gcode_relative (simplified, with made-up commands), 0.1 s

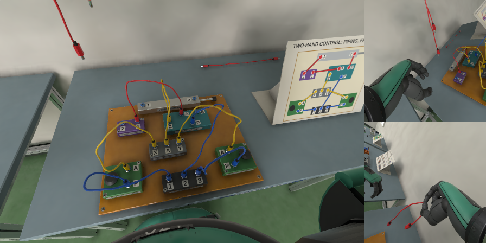R 508 107 1354, 26 32 -91, 59 69 41, 0, tips 18 39 107, 19 52 108, 7 45 63, -10 43 56, -22 42 51. L 427 316 1134, 12 -29 -95, -82 51 -26, 31, tips 15 -24 124, 23 -70 125, 6 -70 125, -10 -40 66, -21 -39 60. Base. Head -11 49. Camera 117 -14 1315, 57 -13 -81, -20 -98 2

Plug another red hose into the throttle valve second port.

T2 G91 G1 X0.0 Y0.0 Z0.0 A0.0 B0.0 C0.0 S30.6
